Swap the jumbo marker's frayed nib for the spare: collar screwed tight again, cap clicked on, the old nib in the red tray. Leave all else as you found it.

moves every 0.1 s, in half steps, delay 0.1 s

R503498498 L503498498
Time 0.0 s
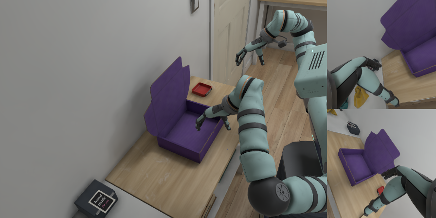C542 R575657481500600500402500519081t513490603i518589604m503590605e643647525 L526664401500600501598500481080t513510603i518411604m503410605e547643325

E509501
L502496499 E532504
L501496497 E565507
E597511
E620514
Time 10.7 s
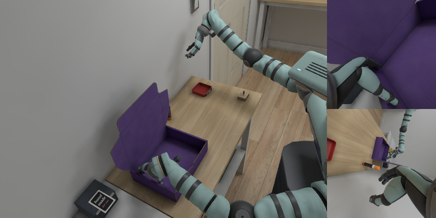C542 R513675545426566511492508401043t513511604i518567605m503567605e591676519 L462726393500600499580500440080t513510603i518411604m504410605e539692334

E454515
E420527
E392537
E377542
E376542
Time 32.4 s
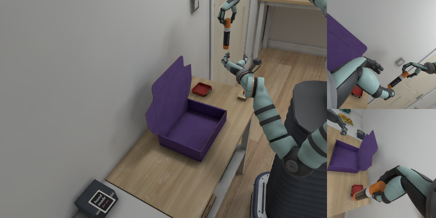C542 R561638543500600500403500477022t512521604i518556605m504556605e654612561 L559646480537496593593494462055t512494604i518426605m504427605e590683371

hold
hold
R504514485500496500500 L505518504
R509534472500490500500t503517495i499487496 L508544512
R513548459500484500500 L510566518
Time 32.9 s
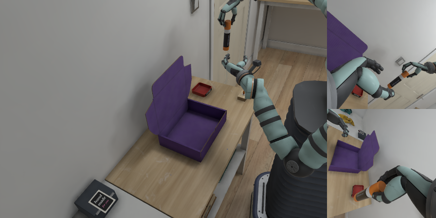C542 R562641541500600500403500475022t512521604i518556605m504556605e654613561 L560649481537496593592494462055t512494604i518426605m504427605e591683371

R516560453500480500500 L512580521
R518568449500476500500 L514586524
R517568447500476500500 L513588525
R517568447500476500500 L513586525
R517568447500474500500 L512586524
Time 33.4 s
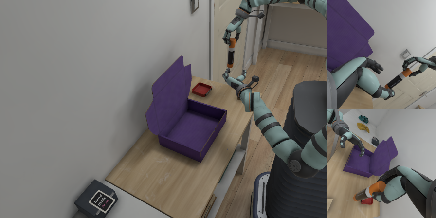C542 R566659528500600500410500456022t513521604i518556605m504556605e655622561 L563673488538496593592495462055t512494604i518426605m504427605e594685371

R517568447500474500500 L513586525
R515568448500476500500 L513586525
R515566448500478500500 L512584524
R514562446500480500500 L510578522
R499540440500486500500e475548481 L509560516500500500500
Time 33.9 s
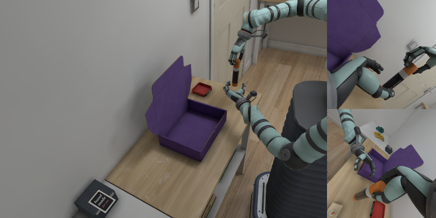C542 R570681512499600500424500435022t513521604i518556605m504556605e654638557 L567700497538495592592495462055t512494604i518426605m504427605e589682380

R485516433e456540479 L507540510
R477502428502498499500e448530480 L502518503
R474496431e446526479 L502502499
R478494440
R482496449
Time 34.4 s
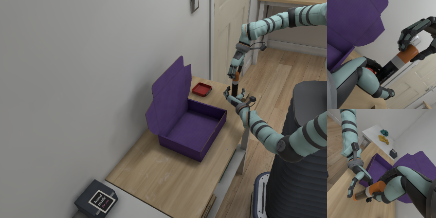C542 R565684496500600501426501432022t513521604i518556605m504556605e643646552 L567706498538495592592495462055t512494604i518426605m504427605e589681384

R487496460498500501500
R491496472
R496496483
hold
hold
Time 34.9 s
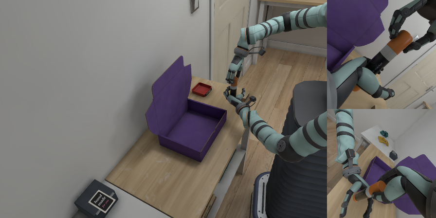C542 R562684488500600500426500433022t513521604i518556605m504556605e635649549 L567705498538496592592495462055t512494604i518426605m504427605e589681384

hold
hold
Rt503517496
L500498500
hold
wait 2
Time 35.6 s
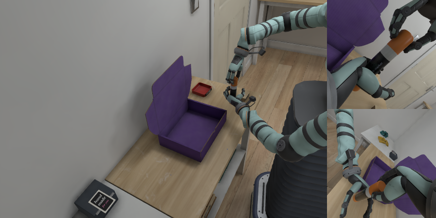C542 R562684488500600500426500433022t514521605i518556605m504555605e635649549 L567706499538496592592495462055t512494604i518426605m504427605e589681385

R501498494499500498500
R500498490497500499500
hold
hold
hold
Lt501495500i500513500m500512500
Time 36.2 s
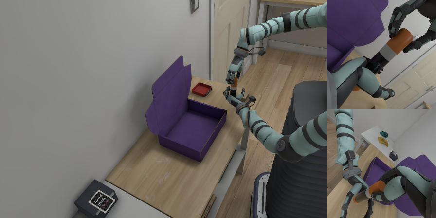C542 R562684487500600499426500433022t514521605i518556605m504555605e635649548 L567706499538496592592495462055t512494604i518426605m504427605e588681384

Li501516502m499516502
Li500526495m500525492
Li500526492m501524489
Li498525489m501522486
Li497521486m501519484
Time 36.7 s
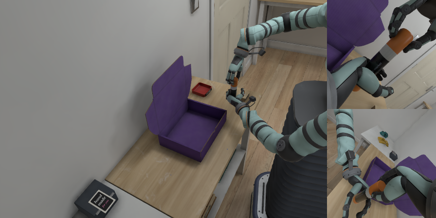C542 R562684487500600499426500433022t514521605i518556605m504555605e635649548 L567706499538495592592495462020t513490604i518458600m504456597e588681384

Li497519483m500516482
Li501517481m500512482
Li505511483m500506485
Li506503491m500501489
Li501493500m500498491
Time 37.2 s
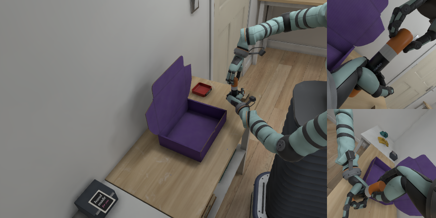C542 R562684487500600499426500433022t514521605i518556605m504555605e635649548 L567706499538496592592495462000t513490604i518484576m504477571e588681385

Lt498497500i499492504m500497492
Rt501518495 Lt496497500m500497492
Re490460517 Lm500496493
Re478416532 Lm501496493
R501496497e473402528 Lm501496494
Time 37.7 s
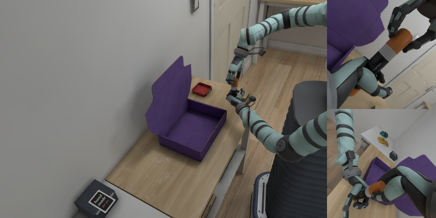C542 R562684487500600500426500432022t513521605i518556605m504555605e633640552 L567706499538496592592495462001t510488604i518476578m504472561e588681384

Re474408518 Lm501496493
Re471412508 L503496498m500496492
Re472416502 Lt500499500
Re469418494
Re468420488
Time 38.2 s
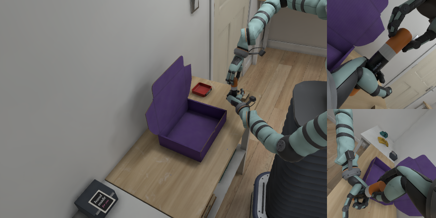C542 R561684487500600499426499433022t513521605i518556605m504555605e627620554 L567706499538495592592495462001t510487604i518476578m505471561e589681384

Re470424484
Re467428477 Le502498503
Re465428471
Re464436466
Re470444467
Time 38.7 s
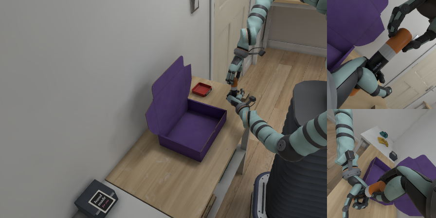C542 R561684487500600499426499433022t513521605i518556605m504555605e618599549 L567705499538495592592495462000t510487604i518476578m505471561e589681385

hold
hold
hold
hold
hold
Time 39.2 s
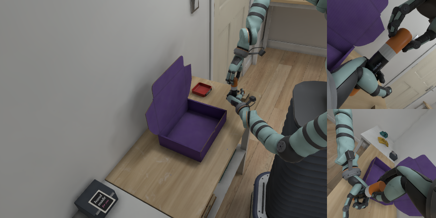C542 R561684487500600499426500433022t513521605i518556605m504555605e615592545 L567706499538496592592495462000t510487604i518476578m505471561e589681384

hold
hold
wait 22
R503496498t503523493i499484495m500494498
Rt505537483i499474489m500489496
R502496496t507546472i499467482m501485493
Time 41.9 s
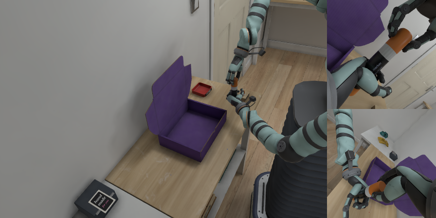C542 R562684487500600499426500433022t513521605i518556605m503555605e615593546 L567706499538496592592495462000t510487604i518476578m505471561e589681384

Rm501484493
Rt507546471i500465481m501483492
R502494496
R502492496
R501490497
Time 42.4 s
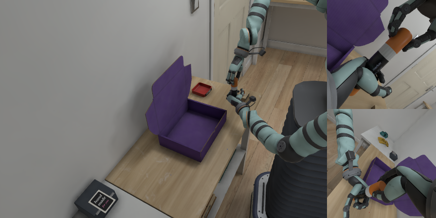C542 R562684487500600499426500432020t513523604i518556605m503555605e615593546 L567706499538496592592495462000t510487604i518476578m505472561e589681384

R501484497
R501480497
R501476497500500500500
R502478499
R502482499
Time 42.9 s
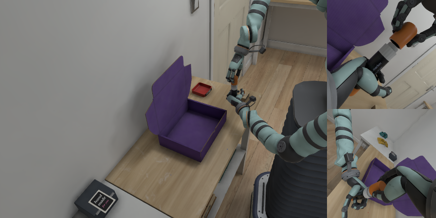C542 R562681487500600499426499433020t513523604i518556605m503555605e615589545 L567706499538496592592495462000t510487604i518476578m505472561e589681384

R502486496
R502492496
hold
hold
hold
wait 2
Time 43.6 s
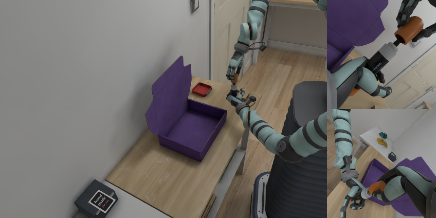C542 R561678487500600499426500433020t513523604i518556605m503555605e615586544 L567706499538495592592495462000t510487604i518476578m505472561e589681384

hold
R501474502
R499456513500504500500
R494478543500516500500
R491514575502526499500
R490544585502528499500
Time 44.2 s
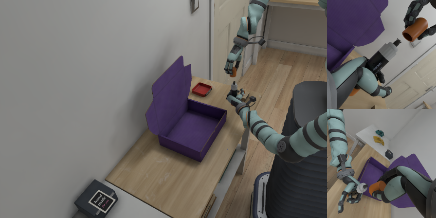C542 R560674494500600499421500439020t513523604i518556605m503555605e618579542 L567706498538495592592495462000t510487604i518476578m505472561e589681384

R491562582501526502500
R492574569501524502500
R492584559503522501500
R493590546503520501500
R496594537501518502500
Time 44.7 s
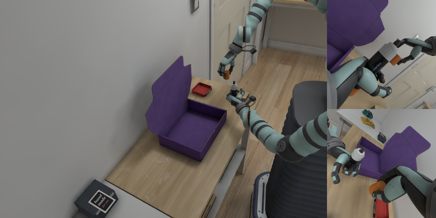C542 R558695515501600500409501459020t513523604i518556605m503555605e624598552 L567706499538496592592495462000t510487604i518476578m505472561e589681384

R496596532502518503500
R497598527502520503500
R498594521501520502500
R499586516501516502500
R499568506501510502500
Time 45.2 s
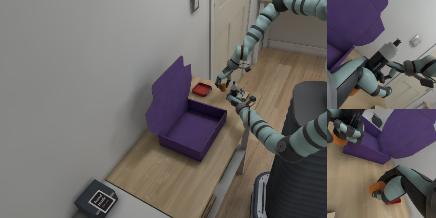C542 R557722523501600500403501475020t513523604i518556605m503555605e627626554 L567706499538496592592495462000t510487604i518476578m505472561e589681384

R501548497
R501536494
R501530497
R502516499
R501502497501500502500
